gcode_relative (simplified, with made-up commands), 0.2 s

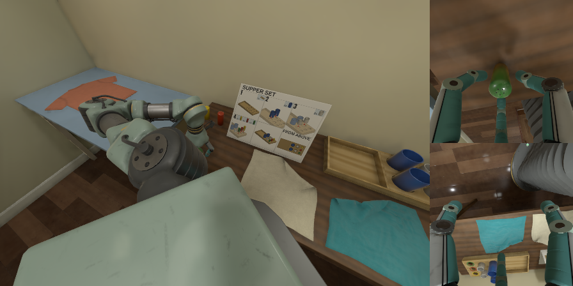R 392 -223 278, 0 0 -100, 0 100 0, 142, tips 0 -82 147, 71 41 147, -71 41 147. L 151 455 71, -1 0 -100, 79 -61 -1, 57, tips 0 37 147, 32 -18 147, -32 -18 147. Base. Head 65 50. Camera 55 71 601, 27 59 -76, 91 -42 0

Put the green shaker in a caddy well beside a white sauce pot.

T2 G91 G1 X0.5 Y-0.6 Z-0.7 A0.0 B0.0 C0.0 S57.6
